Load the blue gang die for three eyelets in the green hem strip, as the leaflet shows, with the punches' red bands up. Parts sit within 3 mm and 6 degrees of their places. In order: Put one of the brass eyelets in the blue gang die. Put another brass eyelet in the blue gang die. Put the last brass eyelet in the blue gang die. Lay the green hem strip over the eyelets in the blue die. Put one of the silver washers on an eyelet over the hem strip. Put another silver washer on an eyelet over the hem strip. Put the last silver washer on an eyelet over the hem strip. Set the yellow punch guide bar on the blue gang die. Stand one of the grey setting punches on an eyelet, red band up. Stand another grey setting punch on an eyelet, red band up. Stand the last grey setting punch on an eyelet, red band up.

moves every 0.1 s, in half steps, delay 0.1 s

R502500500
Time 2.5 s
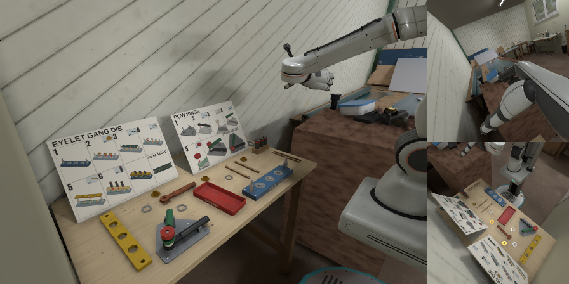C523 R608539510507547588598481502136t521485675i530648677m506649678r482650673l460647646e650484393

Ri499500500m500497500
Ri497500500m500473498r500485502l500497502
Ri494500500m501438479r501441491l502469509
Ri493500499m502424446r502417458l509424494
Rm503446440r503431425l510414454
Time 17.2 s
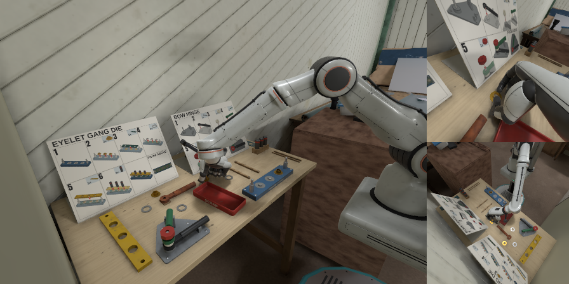C523 R491636462470593520551498586004t524547654i525583657m509562598r486557588l470556579e581519404

R504476500i501494497m500500496r500501496l500501497
R504456500m500500496r500501496l500501497
R504440498m500500496r499501496l500501497
R506420498
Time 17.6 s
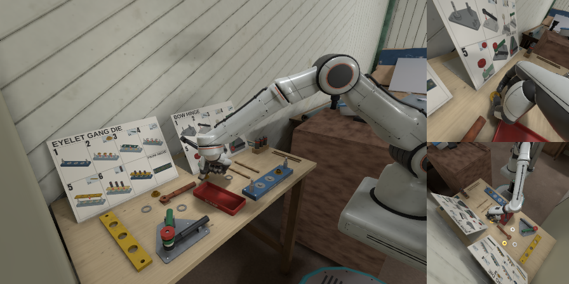C523 R491631462470593520551498586003t524548655i525583657m509562593r486558583l470557575e583517403

R516410495m500502498r499502498l500501498
R547426484500498500500
R579458470500496500500
R597484464500494500500m500501499r500502499l500501500
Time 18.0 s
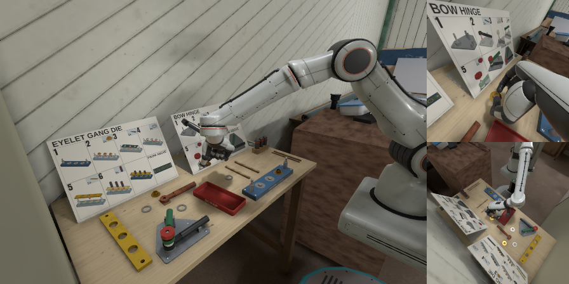C523 R495615460470593519550498586004t524548655i525583657m509563590r486559580l469559572e592507402

R601496464500494500500
R603500464500494500500
R605498462500494498500
R605498462498494498500
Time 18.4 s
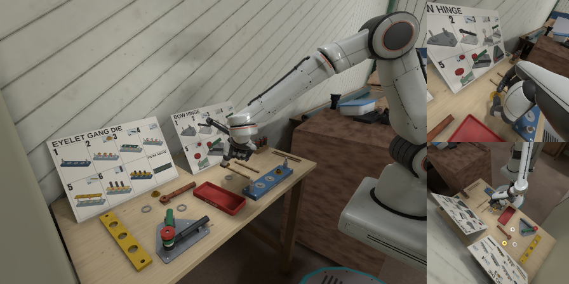C523 R516613452468593518546498589005t524548655i525583657m509564589r486561580l469560572e609495398

R603500462498494498500
R601504462498494498500
R599512464500494498500
R570538477500496498500
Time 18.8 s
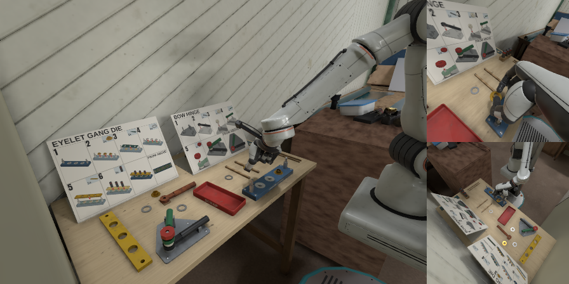C523 R538613444467593516541498591005t524548655i525583657m509564589r486561580l469560572e628487394

R539562487
R514562495498500496500
R504544498
R502522500
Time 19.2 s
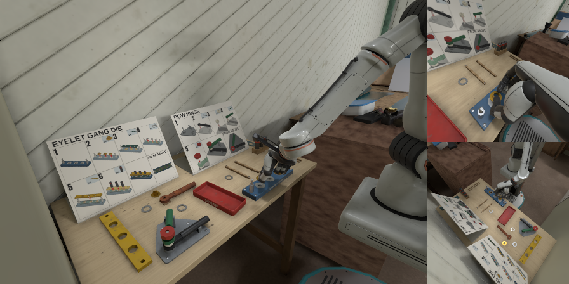C523 R549623440467593516539498592005t524548655i525583657m509564589r486561580l469560572e628487393

hold
Rt501506497i501495498
R502498502t500504498i500497499m500499501
Rt500503498m500499503r500499502l501499502
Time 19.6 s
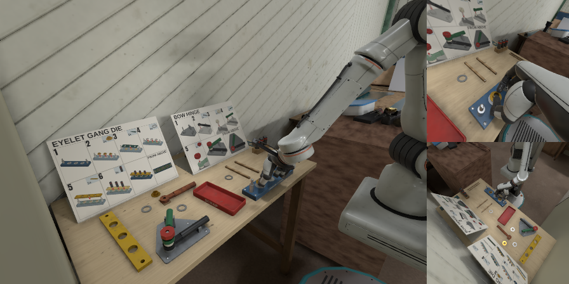C523 R549626440468593516539498592005t524548655i525583657m509564589r486561580l469560572e625488394

Rm500499504r500499503l501498503
Rm500499504r500499503
R502498502r500499502l501499502
hold
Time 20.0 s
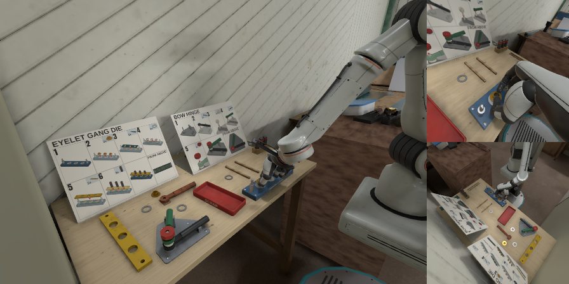C523 R549626440468593516539498592004t524548654i525583657m509563593r486560583l469558575e625488394

hold
hold
R500506500
R500514500
R500518500
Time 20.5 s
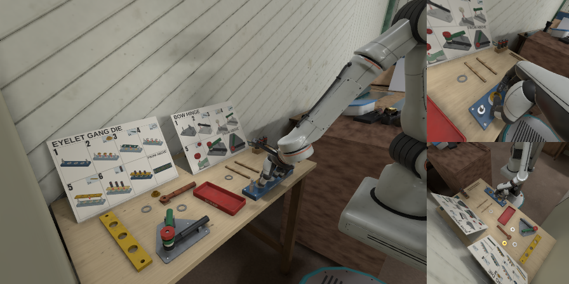C523 R548627440468593516539498592004t524548654i525583657m509562594r486559584l469558576e624488394

R502514500
R502508500
hold
R502500500
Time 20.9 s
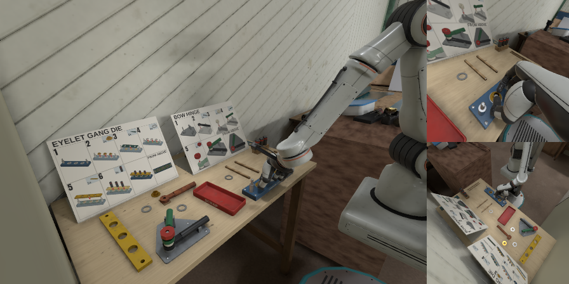C523 R548630440468593516539498592004t524548654i525583657m509562594r486559584l469558576e621489394

hold
Rt500502499i500498499m500500501
R502498500500498500500t500501500i500499500
Rt500499500i500501500m500500499
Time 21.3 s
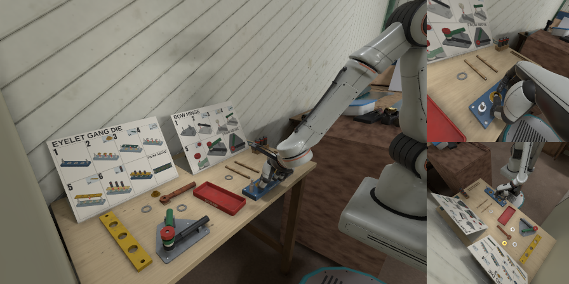C523 R548630440468593516539498592004t524548654i525583657m509562594r486559584l469558576e621489394

Rt500498500i500502500m500500499
Rt500497500i500503500
Rt500496500i499506500m500500503r500499503l500499502
R502496502t500499500i499503499m500499508r500501505
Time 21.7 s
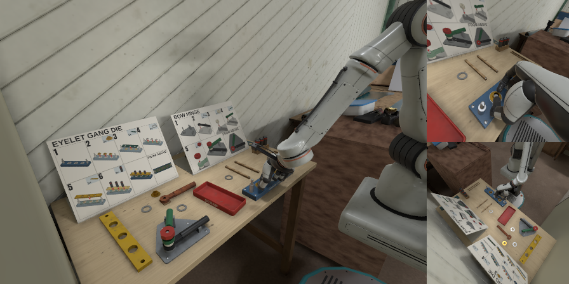C523 R548630440468593516538498592007t524546654i525585657m509562594r486559584l469558576e622489394

R502482502t500498500i499504499m500500509r500500505l500499502
R502464500500502502500m500500507r500501504l500500502
R502440500r500500503l500500502
R496424500500500500500m500500503r500500503l501500502
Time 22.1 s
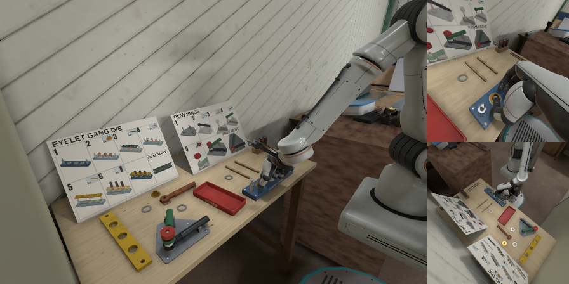C523 R548626440467593516539498592011t524543654i525590656m509562603r486559589l469556579e625488394

R470424500500496500500r500499502l501500502
R440442499500494500500l501500502
R414468499500492500500r500499501l500500502
R398488498500490500500r500499501l500500503
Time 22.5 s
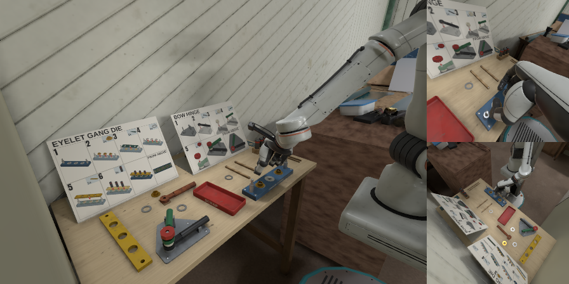C523 R542611440467593515537498593012t524543654i525591656m509562605r486559592l470556581e633486393

R396500496500488500500r500499501
R394500496500488502500l501499502
R396498496500488504500
R396498496502488504500
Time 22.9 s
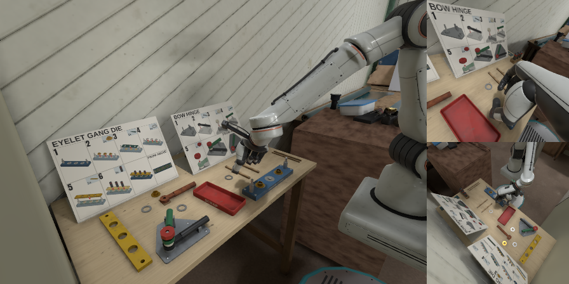C523 R519610439467594512529498596012t524543654i525591656m509562605r486558593l470556584e618490394

R398498496502488504500
R396498496500488504500
R398496498500488504500
R396496498500488502500
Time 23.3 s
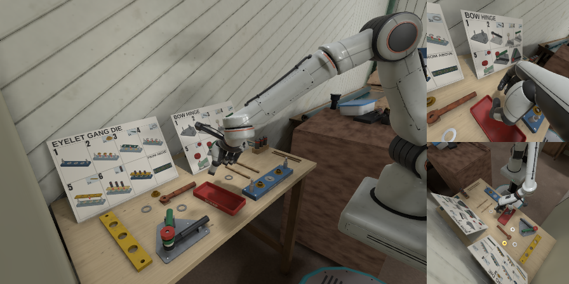C523 R496610438466593509521498598012t524543654i525591656m509562605r486557594l470555585e604498394

R396498496500488504500
R396498496502488504500
R396496496502488504500
R394496496500488504500
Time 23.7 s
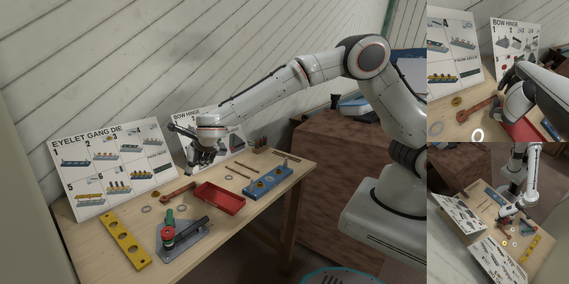C523 R473610437465593507513498599012t524543654i525591656m509562605r486557594l470555585e590509395

R398498496500488504500
R402502496502488504500
R412526497502490506500
R432554499500492506500
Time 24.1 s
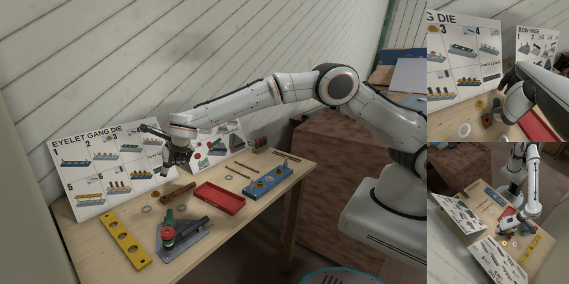C523 R450610436465594504505498600012t524543654i525591656m509562605r486557594l470555585e576526395

R462576499
R488582499
R500566500
R502546500
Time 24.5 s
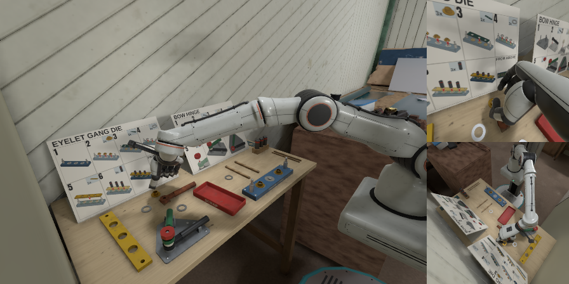C523 R440625436464593502502498600012t524543654i525591656m509562605r486557594l470555585e568541396

R502520500
hold
hold
hold
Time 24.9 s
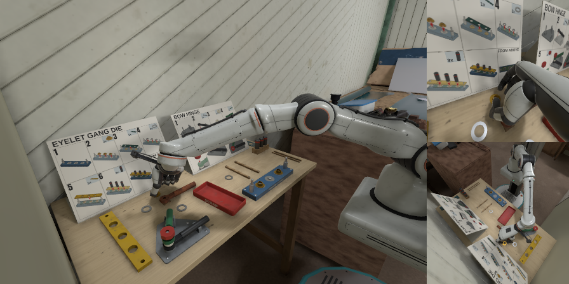C523 R440632436462593502502498600012t524543654i525591656m509562605r486557594l470555585e568543396

hold
R504498498
hold
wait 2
R504508500500498500500
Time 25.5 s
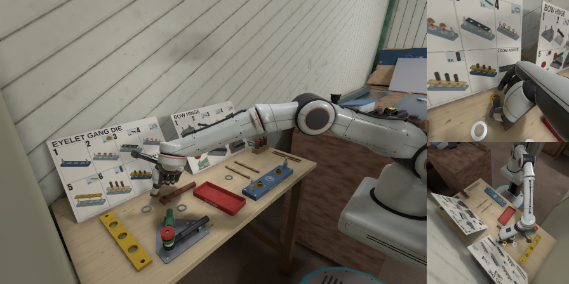C523 R440631435462593502502498600012t524543654i525591656m509562605r486557594l470555585e568543396

R504516500
R504520500
R504516500t500503500i500497500
R504510500t500508500i501492500
